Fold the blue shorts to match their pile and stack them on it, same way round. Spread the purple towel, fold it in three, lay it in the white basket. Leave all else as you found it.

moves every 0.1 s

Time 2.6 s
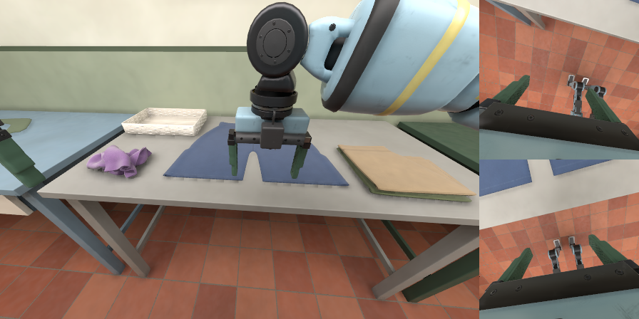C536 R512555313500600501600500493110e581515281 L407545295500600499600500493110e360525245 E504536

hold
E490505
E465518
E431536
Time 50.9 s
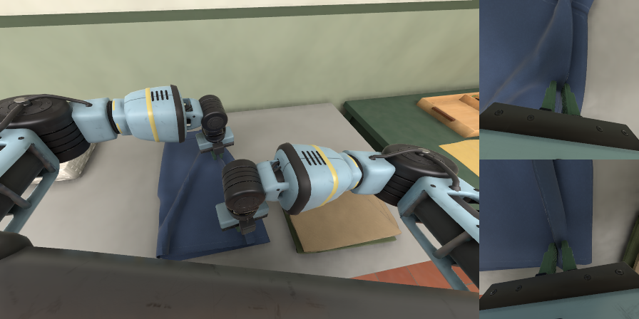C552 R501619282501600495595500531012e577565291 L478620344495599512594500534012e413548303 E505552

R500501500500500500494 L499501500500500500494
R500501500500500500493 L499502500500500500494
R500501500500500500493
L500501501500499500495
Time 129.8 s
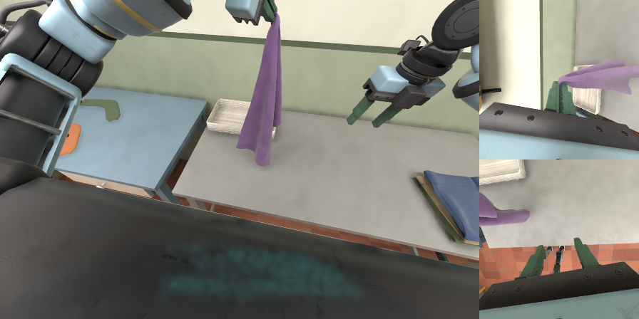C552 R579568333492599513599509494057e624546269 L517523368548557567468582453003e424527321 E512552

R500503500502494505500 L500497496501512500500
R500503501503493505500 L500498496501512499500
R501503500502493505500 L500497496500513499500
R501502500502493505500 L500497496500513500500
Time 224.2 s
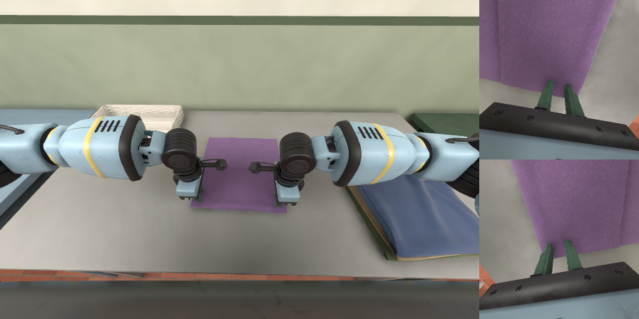C550 R529619306500600500504500600023e603552289 L467620309500600500496500400022e394546289 E500550

R500502492 L499502490
R500502493 L500502491
R501502493 L500502492
R501502494 L500502494
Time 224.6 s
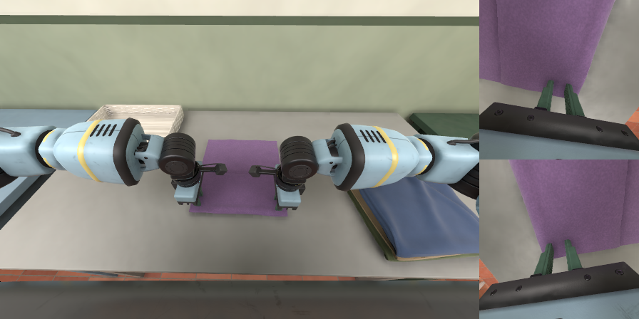C550 R529619304500600500504500600023e604552289 L467620306500600500496500400022e393547288 E500550

hold
hold
hold
R500502495 L500502495
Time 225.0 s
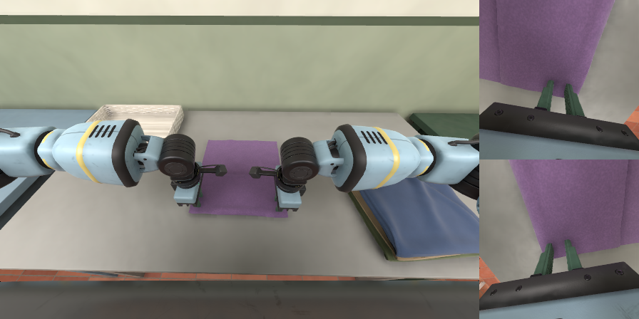C550 R529619303500600500504500600023e604552289 L467620305500600500496500400022e393547288 E500550

R500501492 L500502492
R500501491 L500502491
R500502491 L500502491
R500502489 L500502490
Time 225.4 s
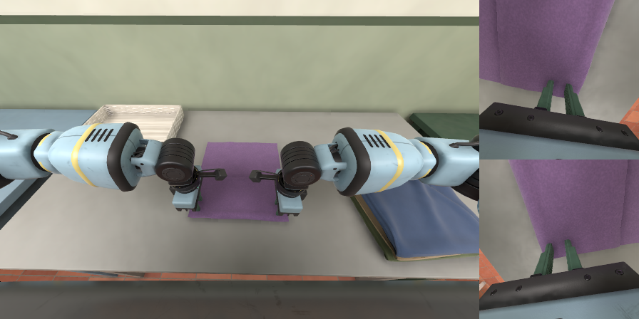C550 R529619300500600500504500600023e604552288 L467620302500600500496500400022e392547288 E500550

R501501489 L499502489
R501501492 L499501492
R500500495 L500500495
R500497497 L500497498
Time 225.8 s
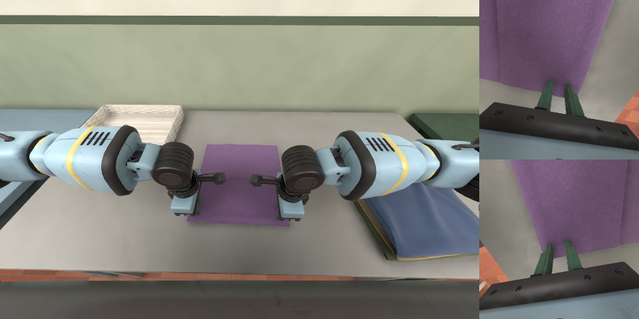C550 R529618297500600500504500600023e605553288 L466620299500600500496500400022e392547287 E500550

R500492499 L500492499
R500488503 L500488502
R500486508500500500504 L500485508500500500504
R500486518 L500484518
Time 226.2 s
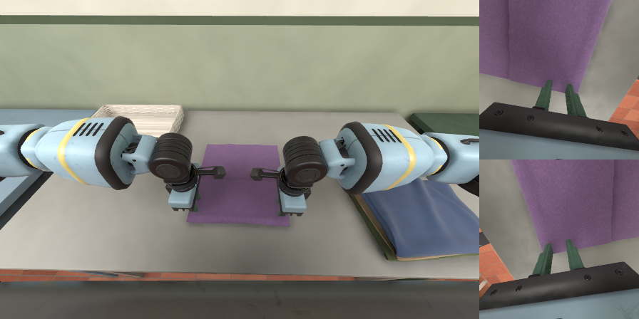C550 R529614298500600500504500600027e605550288 L466615300500600500496500400026e392545287 E500550

R500487528 L501485528e504489503
R501492535 L501491535e508492505
R502497539e492494505 L502496538500500500503e511497506
R503499542 L502498540e513500507
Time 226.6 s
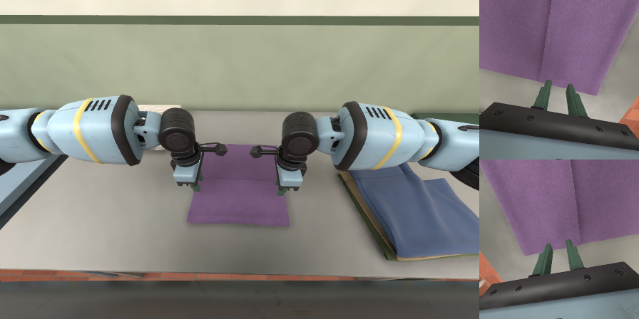C550 R530610315500600499504501600027e603548290 L467611317500600500496500400029e395542289 E500550

R503499545500500500503 L503498542500500500500e517501509
R504500546 L503499543e520501510
R504500547 L504499544500500500500
R503500546 L504499543
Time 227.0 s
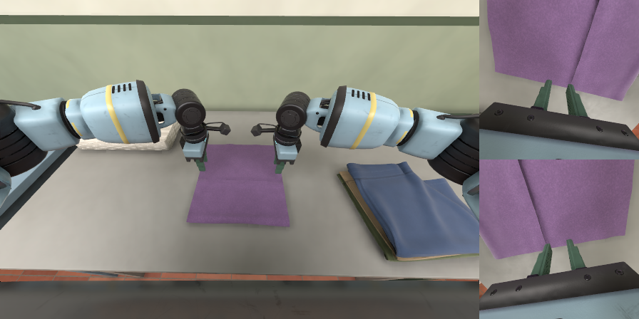C550 R531609333500600499504501600030e596547293 L468611333500600499496499400029e403542294 E500550

R503501543 L503500542
R502503540 L503502540
R502506538 L503505537
R501509534 L503509534
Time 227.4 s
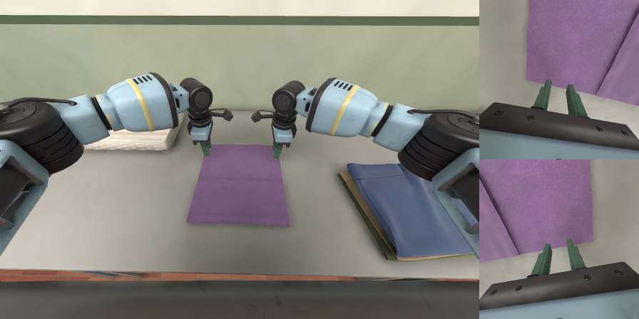C550 R532611350500600498504502600030e586549297 L469611351500600499496499400029e415545297 E500550

R501511531e474503507 L502512531e530507506
R501512528 L502513528e531507505
R501510524 L502510524501499500500
R500507513 L502507513
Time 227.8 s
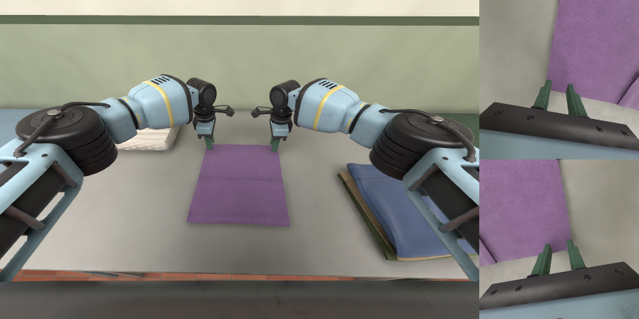C550 R533615363500600499504501600030e574551299 L470617364500600499497499400029e428548299 E500550

L501503504
hold
hold
R500503501501500499500 L499503501
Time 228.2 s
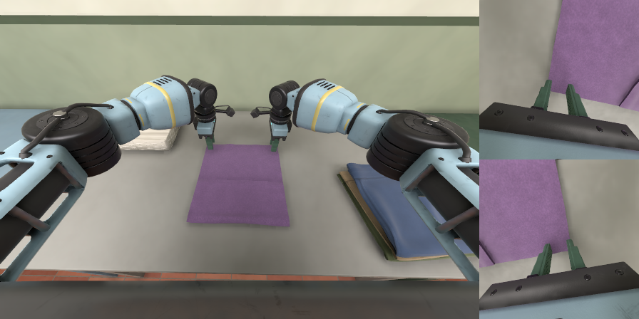C550 R533616364500600499504501600030e573551299 L470617364500600499497499400029e430549300 E500550

R500506502 L498506502
R500508502501499500500 L497507502
R500506502 L498506501501500500500
R500504501 L499504500
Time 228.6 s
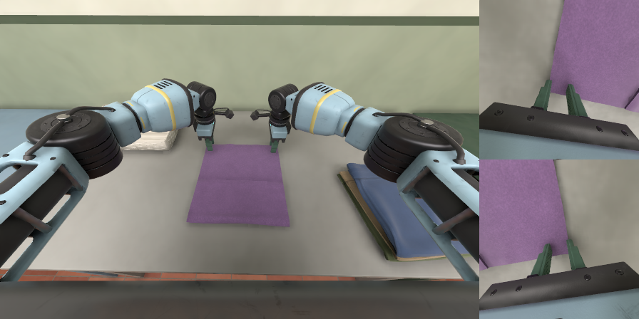C550 R533618365500600501503499600030e573553299 L470620364500600500497500400029e430551300 E500550

L499501500
hold
hold
hold
R500501500 L500502500
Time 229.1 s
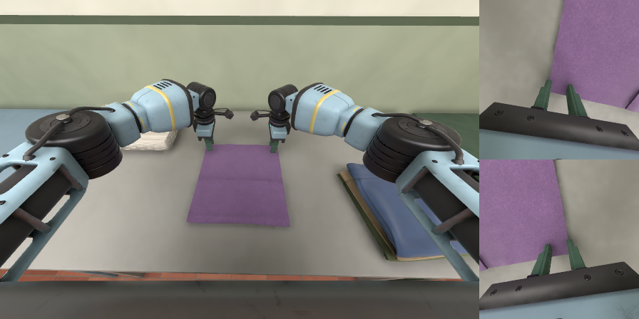C550 R533619365500600501503499600030e572553299 L469620365500600500497500400029e430551300 E500550

R500503500 L500503500
R500504500 L500504500
R500504500 L501503500
L501504500
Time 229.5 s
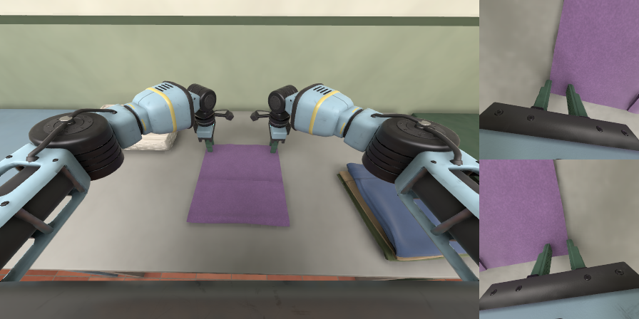C550 R533619365500600501503499600030e572553299 L469621365500600500497500400029e430552300 E500550

L500504501
L500504501
hold
L500504501
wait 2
R500504500
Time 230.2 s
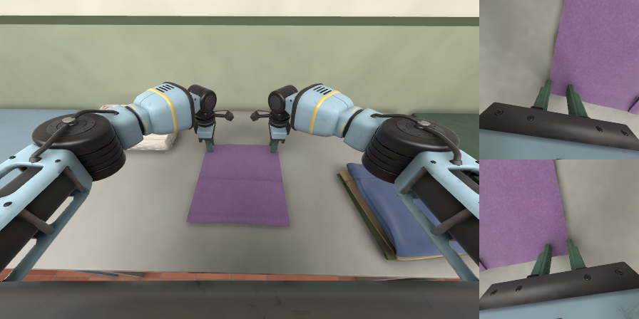C550 R533619365500600501503499600030e572554299 L469622365500600500497500400029e431552300 E500550

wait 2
R500504500500500500490 L500503501500500500492
R500504500500500500490
R500504500500500500497
R500504500500500500504
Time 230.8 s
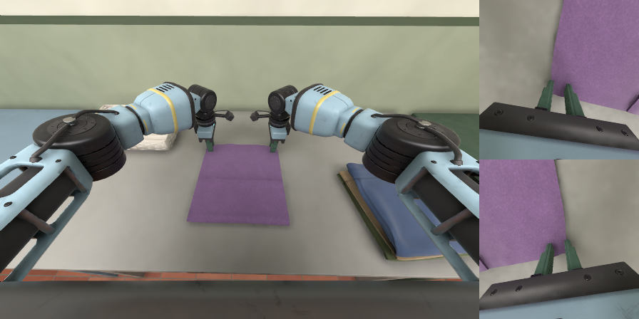C550 R533619365500600501503499600023e572554299 L470622365500600500497500400022e431552300 E500550

R500504500500500500493 L499504500500500500494
R500504500500500500490
hold
R501504500499500500503
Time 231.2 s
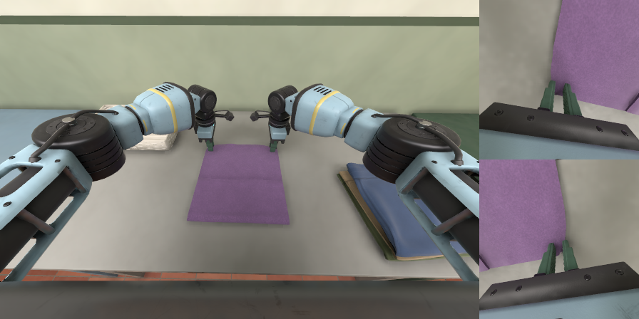C550 R533619365500600501503499600015e572554299 L470622365500600500497500400016e431552300 E500550

R501504500499500500496 L499504501500500500493
hold
hold
hold
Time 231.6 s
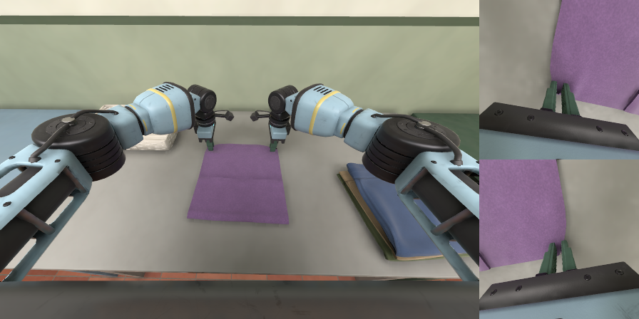C550 R533619365500600500503500600011e572554299 L470622365500600500497500400011e430552300 E500550

R500504501500500499496 L499504501500500500496
hold
hold
hold
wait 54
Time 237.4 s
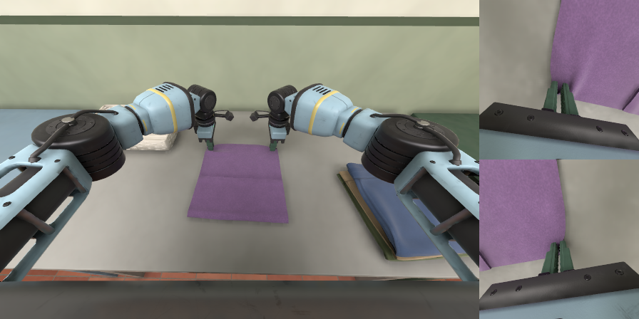C550 R533619365501600500503500600005e572554300 L470622365500600500497500400009e430552300 E500550

R500500498501501500500 L499499498500501500500
R500496494 L499494495
R500492492501501501495 L499489492501501500500
R500488491501501501500 L499485491502501500500
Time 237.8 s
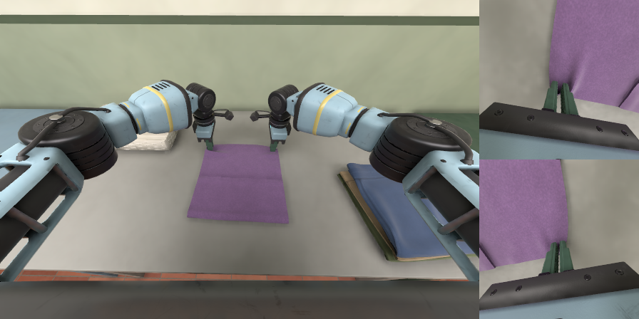C550 R533617362500600502504498600003e576552298 L469619362500600501496501400008e426550299 E500550

R500486490501501500500 L499484490502501501500
R500486489502501500500 L499485489502500501500
R500485488503501500500 L499485488502500500500
R500484487503500500500 L499483487502500499500
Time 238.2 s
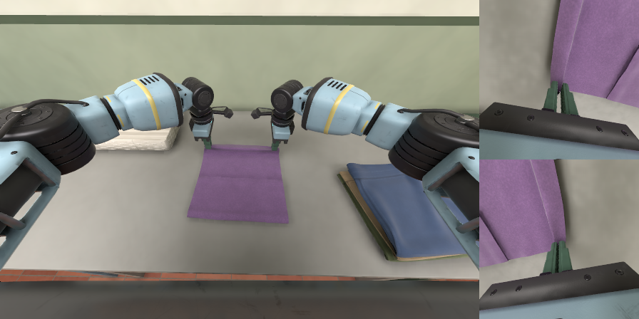C550 R533611357500600505505495600002e583549297 L469612358500600505495505400008e418546298 E500550

R499482486503500500500 L499482486503500500500
R499482485503500500500 L499483485504500500500e482485495
R500483484504500500500 L499483484504500500500
R500483483505500500500 L498484483504500500500
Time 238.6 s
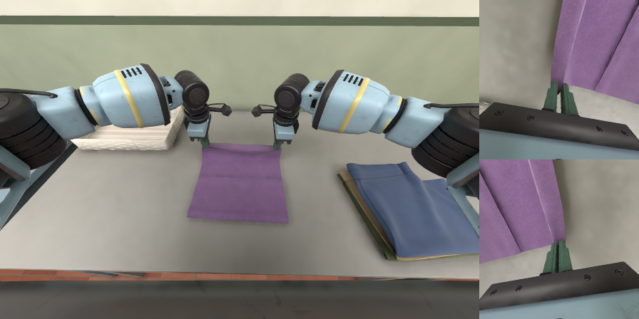C550 R532605352500600510505490599002e591545295 L469606353500600510495510401008e410540296 E500550

R499485481505500500500e516488494 L499485482505500500500
R499486480505500500500 L499486481505500499500
R499486479505500500500 L499487479505500499500
R499487478506500499500 L498487478506500500500
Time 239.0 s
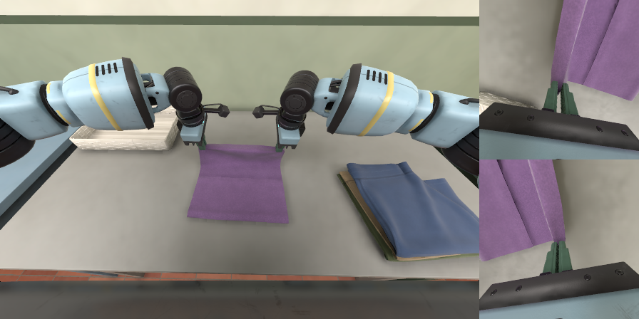C550 R532597342500598519505481598002e598540292 L468598343501598519495519402008e402536293 E500550

R499490476507500499500 L499490477507500500500
R499493475507500500500 L499494476507500500500
R499497476508500500500 L498498476508500500500e487493492
R499501476509500499500 L498502477509500500500
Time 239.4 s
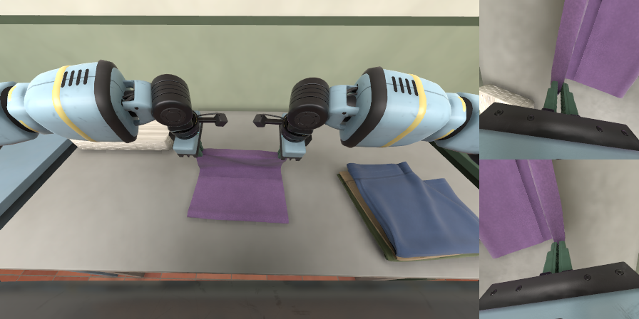C550 R531594332501595530505470595002e603539289 L468595333501595530495530405008e395534289 E500550

R499505475509500499500 L498505477509500500500
R500507476510500499500 L498507477509500500500
R499507477510500500500e503502498 L499508478509500499500
R499509478509500500500e502502499 L499509479509500499500
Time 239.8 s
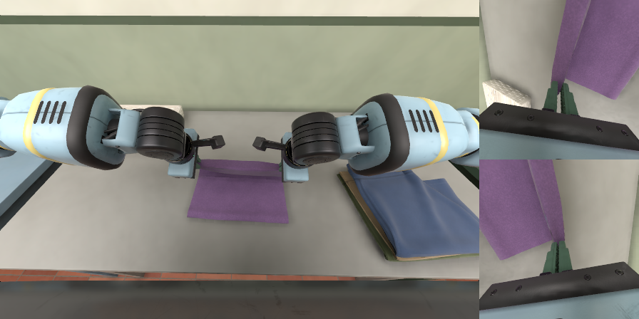C550 R531596321502590544505456590002e606540288 L467597323502590543495543410008e390535286 E500550

R499510480508500499500 L499511480508500500500
R500512481508500499500 L499512482508500500500
R500515482507500500500 L499515483507500500500
R499514483507500500500 L499515483507500500500
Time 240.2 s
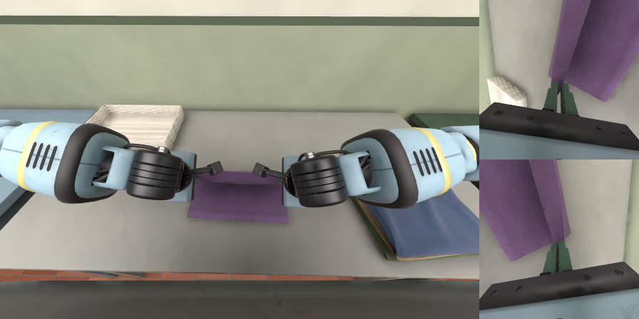C550 R531602313502584554505446584002e605544288 L467603314503584554495554416008e390540286 E500550

R499514483506500500500 L499514484506500500500
R499513484506500500500 L499514485506499500500
R499513485505500499500 L499513486505499500500e505513503
R500513487505500499500 L499513487504500500500e504512502
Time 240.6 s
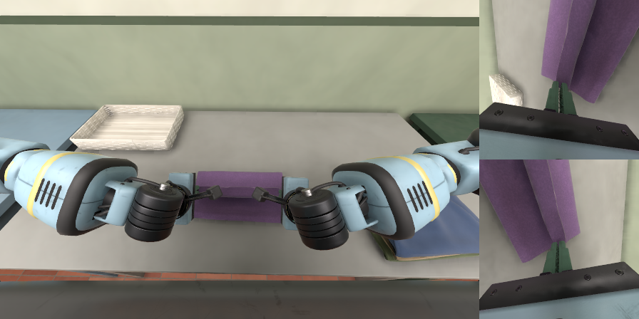C550 R530607307502579561504439579002e602550290 L466608308503580561496561421004e391546287 E500550

R499512488504500500500 L499512489504500500495e504512502
R500507493 L500508493503500500500e503508502
R500502498501500500500 Le501502501
L500500500
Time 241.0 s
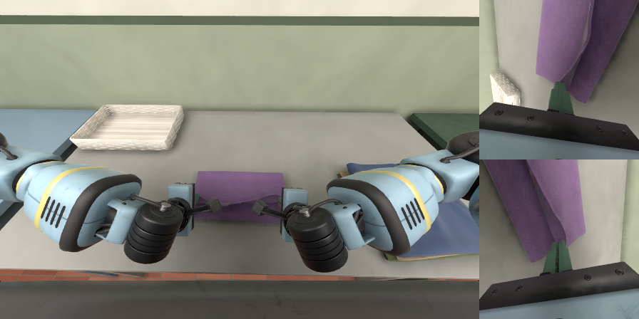C550 R530611303503576564504436576002e601554290 L466612305503576565496565424000e392549288 E500550

hold
R500500500 L500500500
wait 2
R500501499 L500501498499500500500
R500502498499500500500 L500503495497500500500
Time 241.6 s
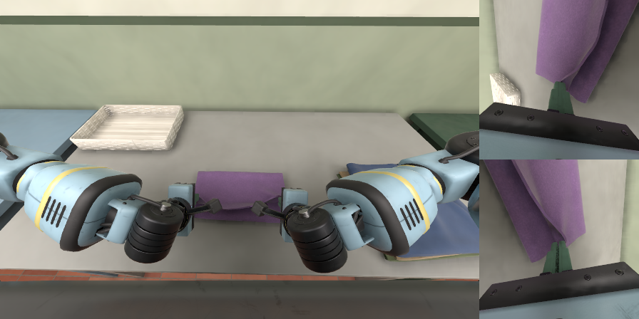C550 R530611302503576564504436576002e600554290 L466612304503577564496564423000e392549288 E500550

R499503496498500500500 L500504493496500500500
R499503496498500500500 L500504493495500500500
R500504495498500499500 L500503492493500500500
R500504495497500500500 L500503491492500500500
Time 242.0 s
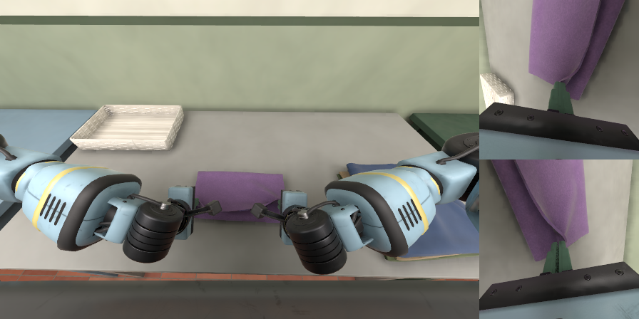C550 R530612301503578562504438578002e600555290 L466614301503582558496558418000e392549287 E500550

R500503495495500500500 L500503491491500500500
R500502495494500500510 L500502491490500501510
R500500496494500500508 L500499492490500501507
R500498497494500500507 L500497493490500500510
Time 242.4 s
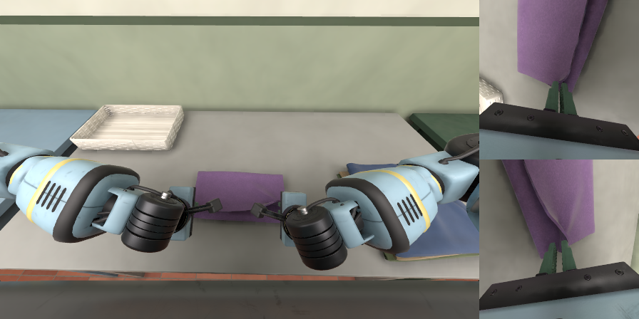C550 R530613299503583556504444583011e601554290 L466614298502588547496547412005e391548287 E500550

R500496497493500500500 L499496494491500500500
R500496496492500501507 L499496495492500500506
R500496496492500501500 L500495496493500500500e499492499
R500495495492500500500 L501495496494500500505e500491500
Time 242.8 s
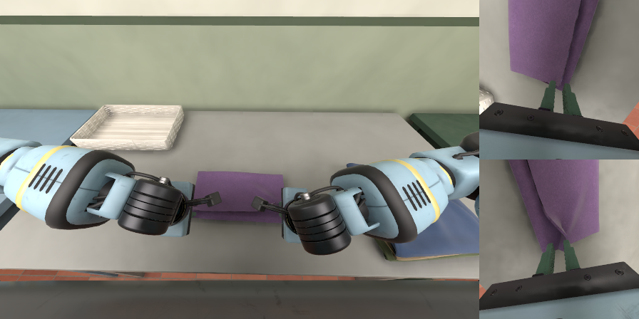C550 R530612297502588547504453588018e603552289 L466613295502594535496535407015e390545286 E500550

R500495495493500500500 L501496497495500500500
R500496495494500500500 L500497497497500501500
hold
R500499499499500500500 L500499500499500500500
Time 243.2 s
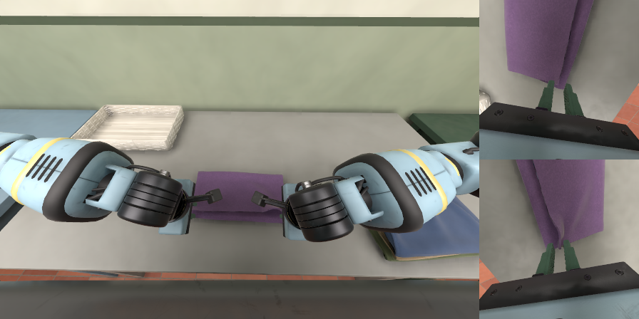C550 R530610295502592538504462592018e604550289 L466611294501595530495530405020e390543287 E500550

hold
hold
hold
R500498503498500500507 L500499504499500500505
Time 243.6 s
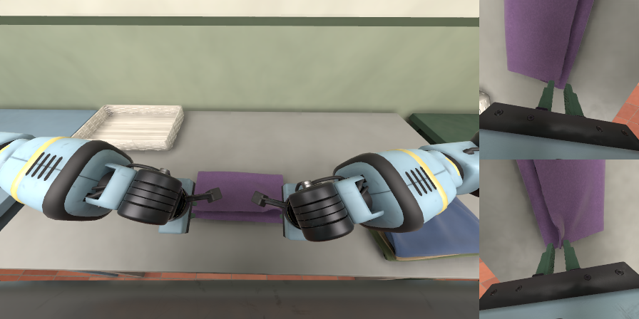C550 R530610295502593538504462592018e604550289 L466611294501596529496529404020e390543286 E500550

R500496505496500501514 L500497508498500500512
R501496508495500501500 L500496510498501500500
R501496509495500500508 L501496511497500500508
R500496510494500500500 L501497513496500500500
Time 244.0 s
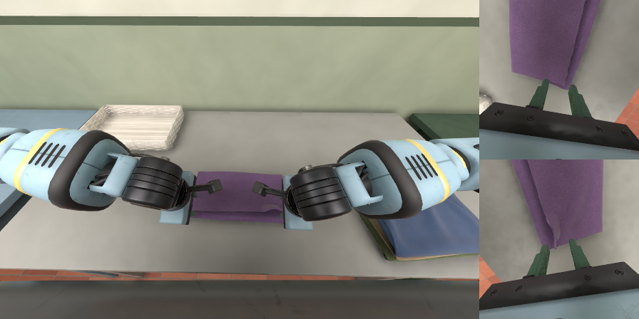C550 R530609298501595532505468595039e605549288 L466610297502596526495526404039e389542286 E500550

R500497511494500500508 L501498514496500500508
R501499513494500501500 L501499515496500500500
R501500514493500501509 L501500515496500500510
R501502516493500500500 L501502517496500500500
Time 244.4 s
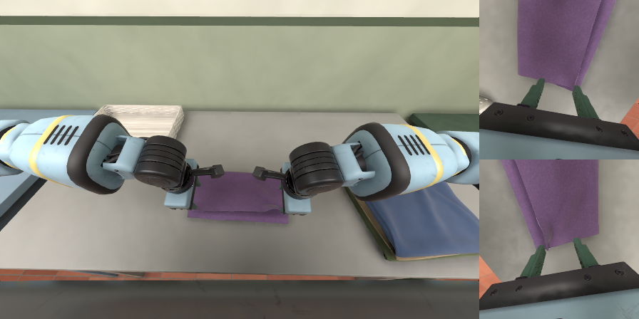C550 R530608303501598522505478598057e607548287 L467609305501598519495520402058e390541287 E500550

R500504518494500500506e498498502 L501504518496500501505
R500506517494500500500e498500502 L501505516495500501500
R501507514494500500500e497502502 L501506513495500500500
R500510509494500501500e498505501 L501509509495500500500
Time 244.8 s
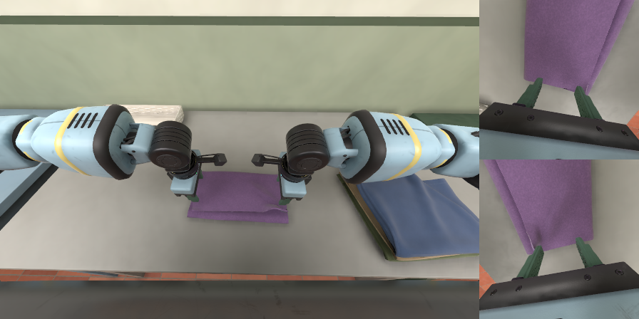C550 R530609310501599513505487599063e605547288 L467611311500599513495513401063e392542288 E500550

R500513503494500501500e497506501 L500513503495500500500
R500511498495500500500 L500512499495500500500
R500509495495500500500 L500510496495500500500
R500506490496500500500 L500506492496500500500
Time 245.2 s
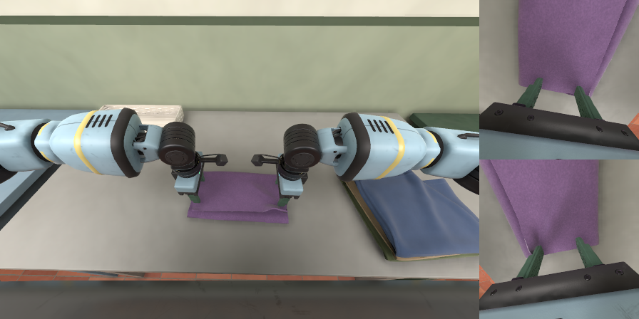C550 R531614310500600504505496600063e604550289 L467616311500600504495504400063e394545289 E500550

R500503486497500500500 L500504489497500500500e500499500
R500501486498500500500 L500502489498500500500
R500501489498500500500 L500501492498500500500
L499501495
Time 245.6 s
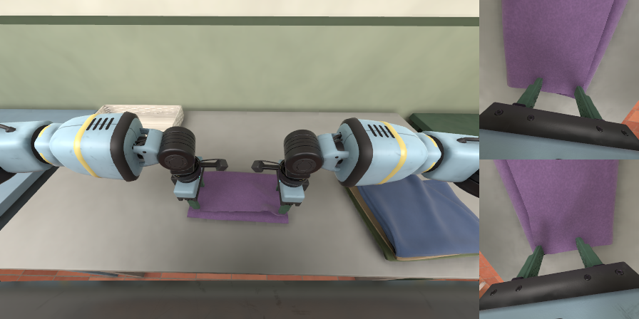C550 R531615305500600500505500600063e605551288 L467617307500600501495501400063e394545289 E500550

R500500499
R500500500 L500500500
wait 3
R499501500 L501501501
R499502500 L502502501500500501500
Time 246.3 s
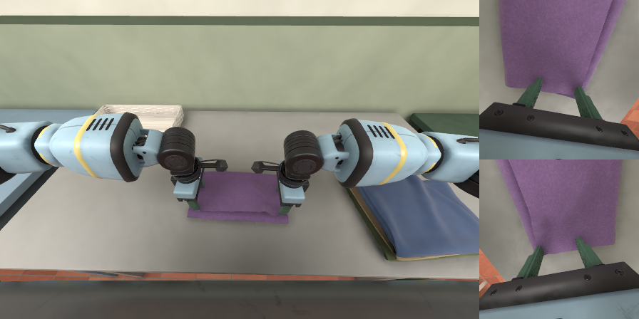C550 R530616305500600500505500600063e605551288 L467617307500600500495500400063e394545289 E500550

R499503501 L502502501
R499503501 L502502500
hold
L501501500
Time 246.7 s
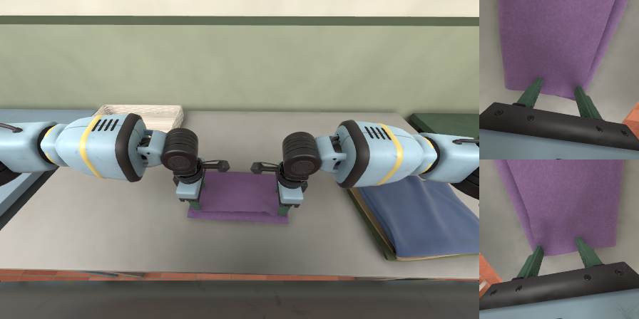C550 R530617305500600500505500600063e604552288 L468618307500600500495500400063e395546289 E500550

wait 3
R500501500
L500501500
R500501500
R500501500 L500502500
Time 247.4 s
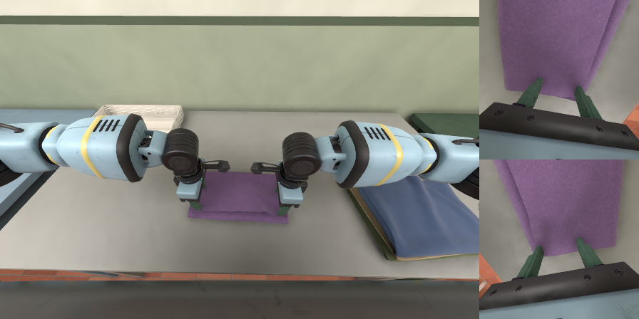C550 R530617305500600500505500600063e604552288 L468618307500600500495500400063e395546289 E500550

R500502500
L500502500
hold
R500501500
